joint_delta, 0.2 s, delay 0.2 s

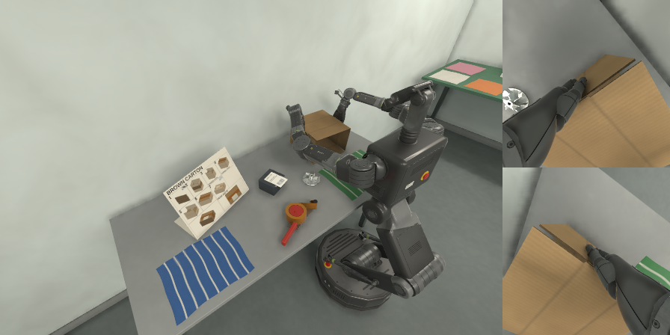R joints 81 39 -71 65 -81 83 -60, 599 -183 965, 9 89 -46, -4 -45 -89, 29, tips 56 104 74, 26 142 99, 5 153 103, -18 145 98, -40 121 87. L joints 80 6 -61 44 84 -88 118, 613 -29 964, -8 -88 -46, -4 -46 89, 30, tips 56 -104 74, 27 -144 96, 5 -153 102, -18 -145 97, -40 -123 85. Torso joints 288. Base. Camera -389 914 1876, 67 -33 -67, -50 -86 -8

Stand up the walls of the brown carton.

R503497502500503501503501t500500500i501501498m500501498r500499501l500500498 L503495504496503499502501t500500500i500500500m500499497r500500501l500500500 B500500500
